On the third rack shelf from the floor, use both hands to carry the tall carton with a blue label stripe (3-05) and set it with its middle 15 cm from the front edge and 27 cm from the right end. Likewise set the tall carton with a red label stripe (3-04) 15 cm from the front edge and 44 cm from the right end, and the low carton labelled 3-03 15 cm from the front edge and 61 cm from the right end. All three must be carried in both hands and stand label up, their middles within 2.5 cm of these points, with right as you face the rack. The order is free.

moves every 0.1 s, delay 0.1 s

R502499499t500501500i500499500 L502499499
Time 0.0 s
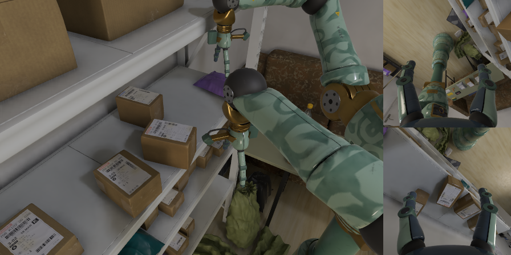C540 R520581410500600500523500403083t500451596i500549597e581542427 L521596336500600500477500597083t500550596i500451597e555559283

R508507492500497503500t500503501i500497501 L499499498502499501500
R518518481501491508500t500515504i500477505 L494499498506498503500t500499500i500501500
R519524481500488511500t500503500i500496500 L491499498508498504500t500495502i500508503
R511524490496488513500t500509502i500486503 L490498497509498505500t500480504i500530504
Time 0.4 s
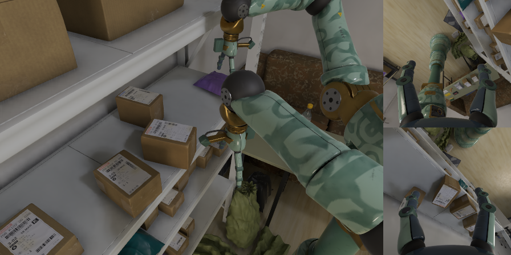C540 R524588405491600500533503406066t500460599i500537600e587544431 L518596336497600507475493597083t500548597i500452597e555560281

R501522498493488513500t500518501i500472498 L488499498509497505500t500495501i500504501
R496520502492488514500t500501499i500500499 L488499498508497505500t500486502i500522501
R493518504493489514500t500509499i500486498 L488499498508497505500t500507497i500491496
R493516504493489514500t500494497i500505496 L489499498509498504500t500504497
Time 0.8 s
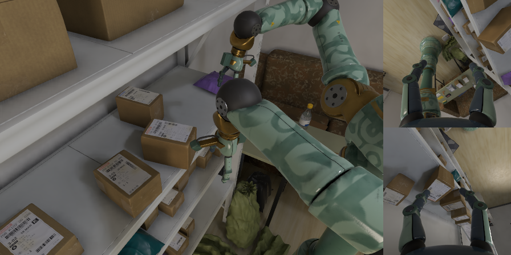C540 R522597406472595486548501412049t500466599i500527600e592556439 L512596336489598519472479594054t500535600i500471600e555563278

R492515505494489515500t500495498i500512497 L490499497509498504500t500504497i500490497
R492514506494490515500t500492498i500514498 L490499497509497505500t500495499i500504499
R491513507494491515500i500513499 L489499497508497505500t500479499i500528497
R491512507494491516500i500504499 L489499498508497504500t500495499i500502499
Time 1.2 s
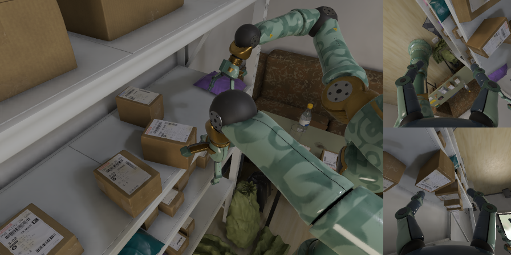C540 R518603408455585472560506420064t500461597i500536597e596564443 L506596336483594531471465589054t500534597i500469598e555566275

R491512507494491516500i500504499 L489498498509497504500t500499499i500501499
R492511506494492517500t500501500i500500499 L489499498509498505500t500504500
R493509504494493517500t500501500i500501500 L490499497508498505500t500499500
R493508503495493517500 L490499497508497505500t500498500
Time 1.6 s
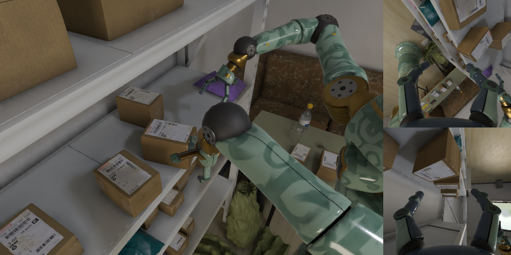C540 R513608411440569459567515427065t500461597i500538597e600570445 L500595335475588541470453583050t500532597i500470597e555569272

R493507503495493517500 L489499498509497504500
R493506502495494518500t500501500i500499500 L489499498509497504500
R494505500495496518500t500504500i500493500 L489499498509498505500
R494504499495497518500t500512500i500481500 L490499498509498505500
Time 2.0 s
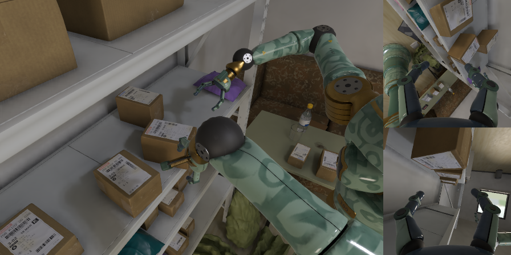C540 R509611412429548449568527431063t500463597i500537597e601580447 L495595335468580551470440575049t500530596i500470597e554572270

R493503496495498519500t500506500i500490500 L490499498509497505500
R492502493496499519500t500499500i500503500 L489499498508497505500
R491501489498502519500 L489499497508497504500
R489499483501504519500t500498500i500506500 L489499498509497504500
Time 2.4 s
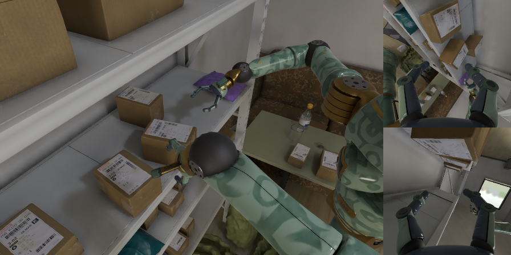C540 R505612410419523446559541430054t500466597i500532597e601592447 L489595335461571559472430565049t500530596i500470597e554576269

R487497476504506517500t500499500 L489499498509498505500
R485494470507508515500t500501500 L489499498508498505500
R485491467510509513500 L489499498508497504500
R486490465513510510500t500502500 L490499498509497504500
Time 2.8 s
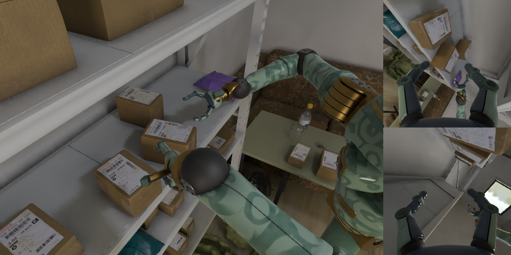C540 R497609398410509457540559430056t500466597i500533597e591594447 L483594335455560566474420555049t500530596i500470597e553581269

R487490466515510507500t500505500i500494500 L490499498509497505500
R488490469515510505500t500515498i500479497 L490499498509497505500
R489490473516511504500t500505500i500490500 L490499498509498505500
R491490476516511502500t500497500i500503500 L489499498508498505500
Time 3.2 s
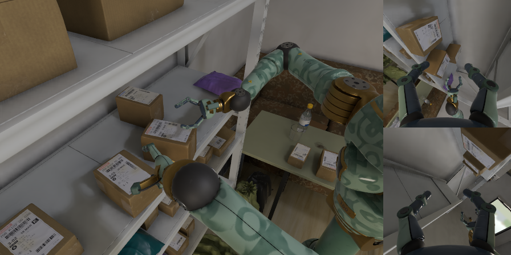C540 R491606386404509473525577440033t500477596i500520596e574590444 L478594334448548571478412543049t500530596i500470597e553585269

R492491478516511501500 L489499499508497505500
R492491479516512501500t500498500i500505500 L490499499509497504500
R492490480516512501500t500499500i500504500 L490499498509497504500
R493490482515512501500i500502500e465489475 L490499498509497504500
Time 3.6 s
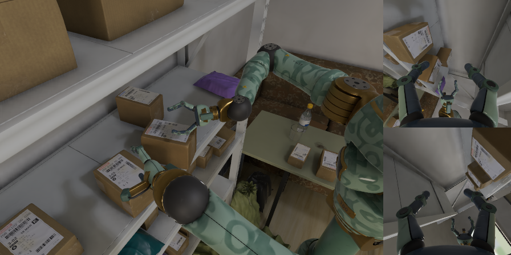C540 R487602377401513492515589457046t500471597i500528597e558588436 L472594334443535574482406530049t500530596i500470597e552590272

R495489483515512500500i500502500 L490499499508498505500
R497489484515512500500 L490499499508498505500
R498489485515513500500 L490499498509497505500
R499488485515513500500 L490499499509497504500
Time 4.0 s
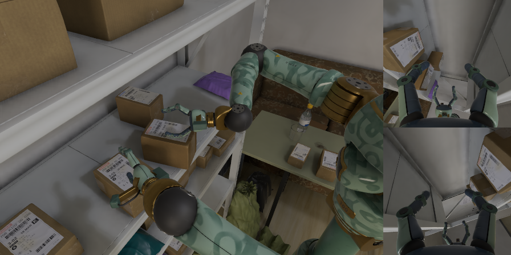C540 R484598371402513512509597476049t500470597i500530597e546583425 L466594334438521576488402518049t500530596i500470597e551595276

R500487484515513500500 L490499499508497504500
R502487484514513500500 L490499498508497505500
R503489488510509500500 L494499498507498504500
R503494494505504500500
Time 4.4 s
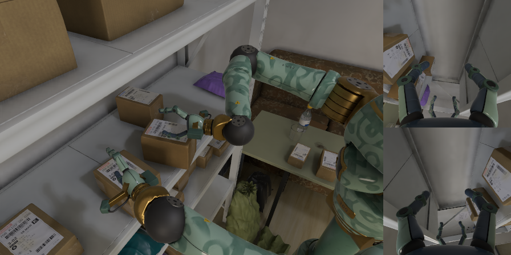C540 R484593365405509531507600494049t500470597i500530597e537579413 L461594334434509575493400506049t500530596i500470597e550600282

hold
hold
L503499500
hold
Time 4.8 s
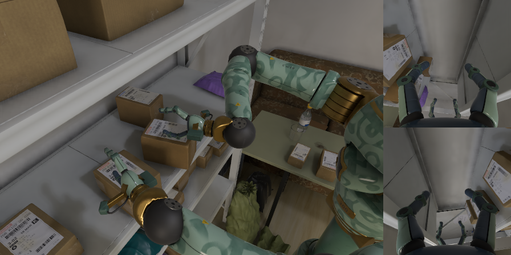C540 R484593365406508532507600495049t500470597i500530597e537578412 L461594334434508575493400505049t500530596i500470597e550600282

hold
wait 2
R503499499
R503502499e499505498 L504502499e499502502
R502507499e498515499 L504507499e499507502
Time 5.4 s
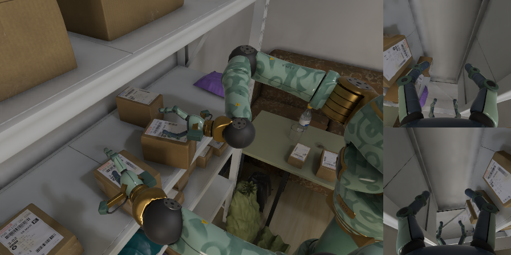C540 R484593365406508532507600495049t500470597i500530597e537579412 L461594334434508575493400505049t500530596i500470597e550600282

R501512499e498523500 L503512499e499513503
R502517499e499528500 L503517499e499518504
R502522499e498530499 L503521499e499521504
R502523499e499529499 L503522500e499521504
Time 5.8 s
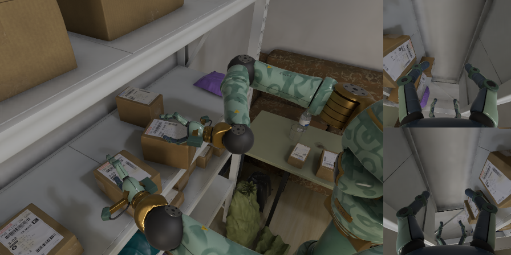C540 R484600365406509532507600495049t500470597i500530597e537590413 L461601334434508575493400505049t500530596i500470597e550608282

R502522499e499529499 L503522499e499522504
R502520499e499527499 L503520499e499521503
R502521499e499527499 L504521499e499522503
R502518499e499525499 L504518499e499520502
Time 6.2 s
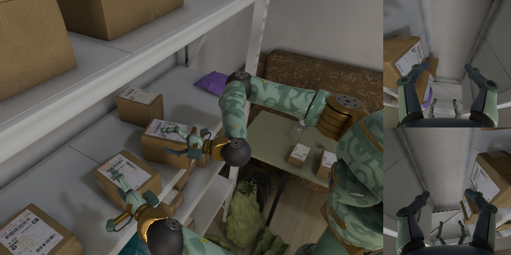C540 R484610365406509532507600495049t500470597i500530597e537602413 L461610334434508575493400505049t500530596i500470597e550617282

R502518499e499524499 L503518499e499519503
R502518499e499524499 L503518499e499519503
R502518499e499524499 L503518499e499519503
R502519499e499524499 L503519499e499519503
